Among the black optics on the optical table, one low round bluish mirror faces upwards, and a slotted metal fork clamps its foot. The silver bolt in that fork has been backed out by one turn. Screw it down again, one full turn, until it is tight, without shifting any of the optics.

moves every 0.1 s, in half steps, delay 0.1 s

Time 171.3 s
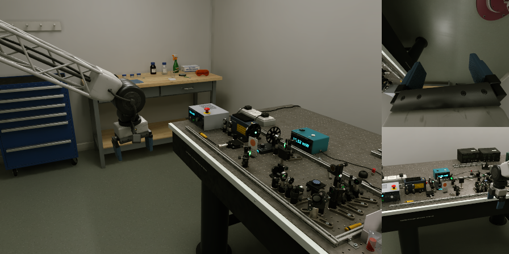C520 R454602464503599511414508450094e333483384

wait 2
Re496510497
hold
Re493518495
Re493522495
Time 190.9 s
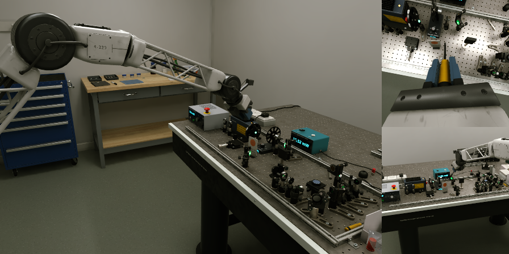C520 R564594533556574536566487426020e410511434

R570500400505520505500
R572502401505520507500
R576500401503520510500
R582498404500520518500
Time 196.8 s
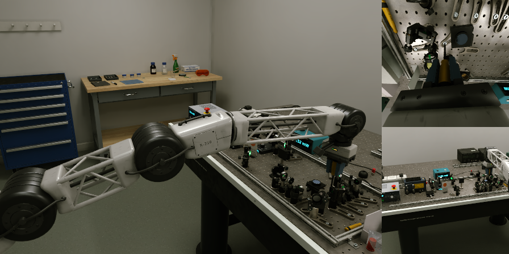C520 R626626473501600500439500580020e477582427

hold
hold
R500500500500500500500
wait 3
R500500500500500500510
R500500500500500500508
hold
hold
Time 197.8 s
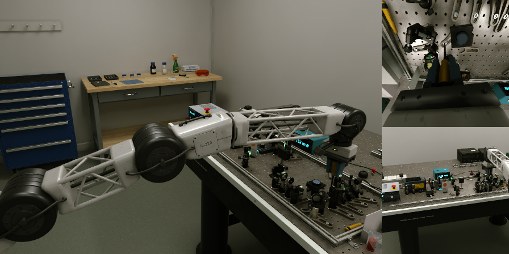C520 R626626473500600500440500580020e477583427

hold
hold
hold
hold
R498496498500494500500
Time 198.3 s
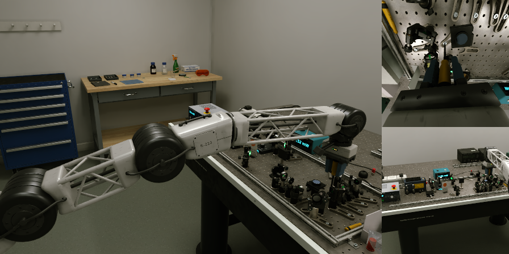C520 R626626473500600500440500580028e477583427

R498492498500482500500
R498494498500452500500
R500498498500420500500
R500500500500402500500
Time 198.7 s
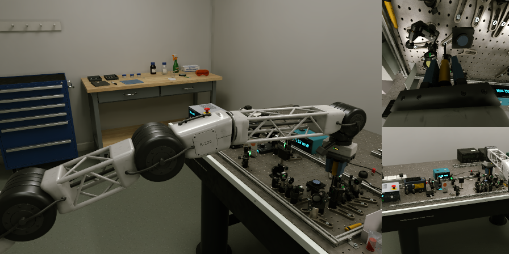C520 R626625473500600500422500563028e477582427

R500500500500400500500
R500500500500400500500
R500500500500400500500
R500500500500400500500
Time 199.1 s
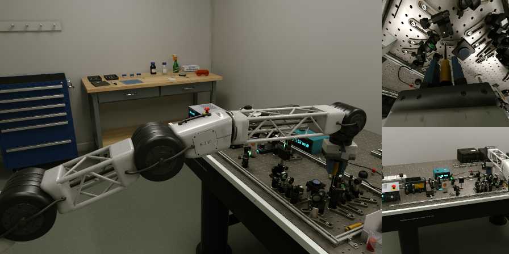C520 R626624473500600500400500496028e477582427

R500500500500400500500
R500500500500398500500
R500502500500398500500
R500502500500400500500
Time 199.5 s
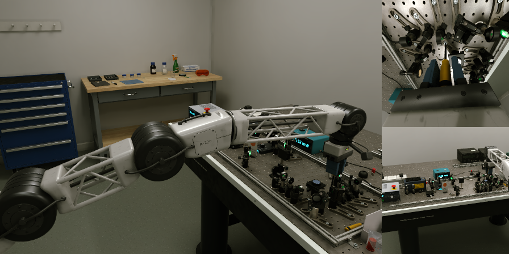C520 R626625473500600500429500430028e477581427

R500500500500400500500
R500500500500400500500
R500500500500400500500
R500500500500400500500
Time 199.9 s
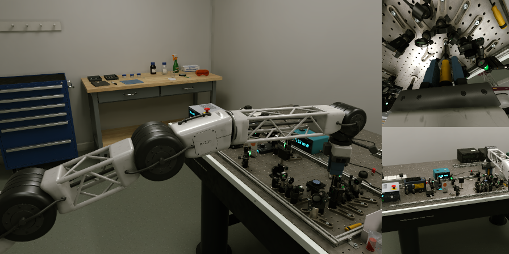C520 R626625473500600500494500400028e477581426

R500500500500400500500
R500500500500400500500
R500500500500398500500
R500500500500398500500
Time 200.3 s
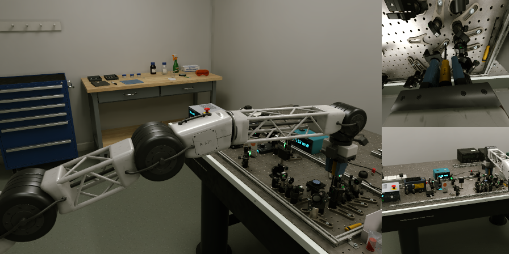C520 R626625473500600501562500422028e477582426

R500500500500400500500
R498500500500400500500
R498500500500400500500
R500500500500400500500
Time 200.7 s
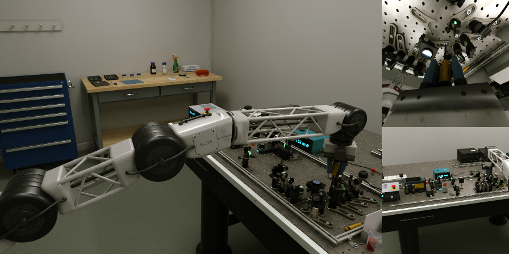C520 R626625473500600500599500483028e477581426

R500500500500400498500
R500500500500400498500
R500498500500398500500
R502504500500398500500
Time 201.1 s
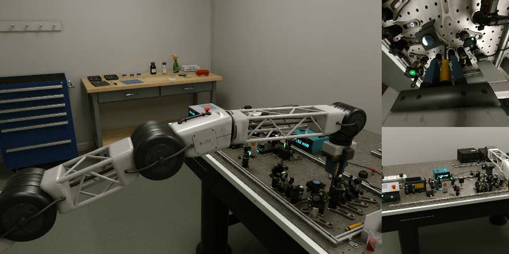C520 R626624473500600500585500553028e477581426

R500500500500400500500
R500498500500400500500
R500500500500406500500
R500504500500430500500
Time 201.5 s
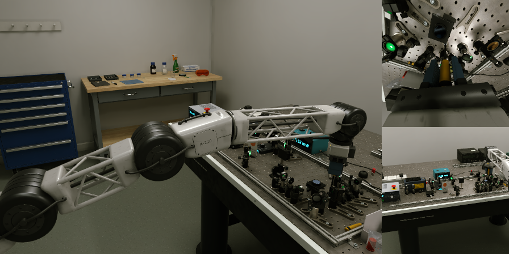C520 R626625473500600500527500596028e477582427

R500504500500456500500
R500506500500480500500
R500502500500494500500
hold
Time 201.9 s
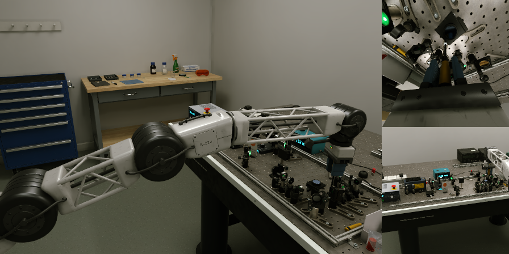C520 R626626473500600500500500600028e477581427

hold
R500500500500500500472
hold
hold
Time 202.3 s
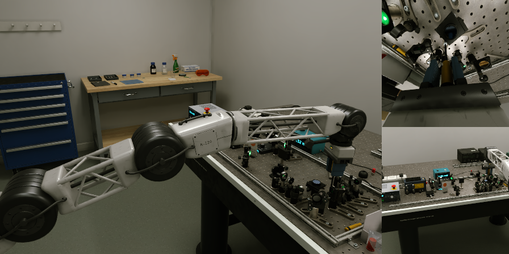C520 R626626473500600500499500600028e477582427

hold
hold
hold
hold
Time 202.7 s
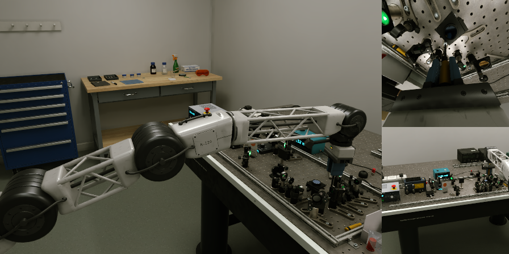C520 R626626473500600500499500600020e477582427

hold
R500498500
R500496500
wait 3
R500502500
R500508500
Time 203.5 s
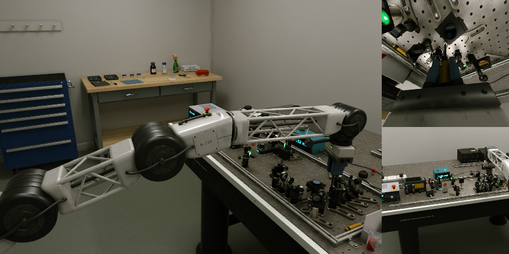C520 R626625473500600500499500600020e477582427

R500512500500514500500
R500516500500542500500
R500522500500562500500
R500528500500568500500
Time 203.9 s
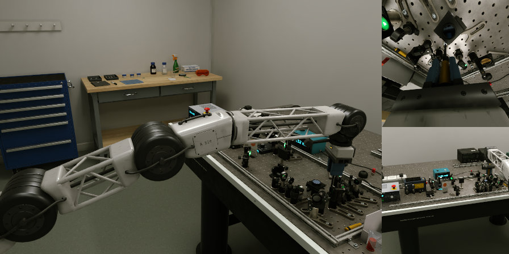C520 R626626473500600500518500598020e477581426

R500534502500568500500
R500540502500568502500
R500546500500568502500
R500550500500570502500
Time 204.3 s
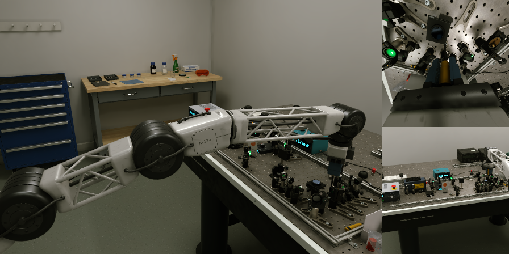C520 R626626473501600501562499578020e476580426

R500556500500570502500
R500560500499570504500
R500562500499568504500
R500564500499568504500
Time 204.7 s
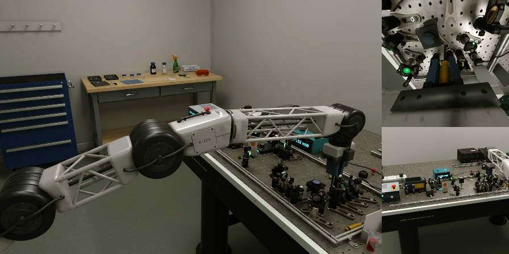C520 R626626473501600501592499539020e476580426

R500564502499568504500
R500564502499570504500
R500564502499570504500
R500564500499570504500
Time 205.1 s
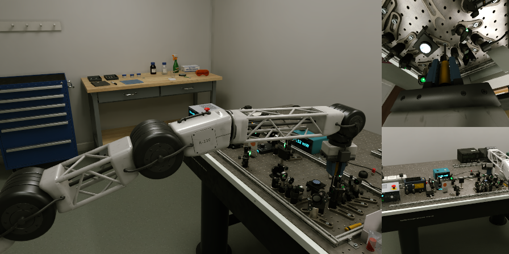C520 R626626473501600500600499490020e476580426

R500566502499568504500
R500566502500568502500
R500564502500568502500
R500564500501570504500
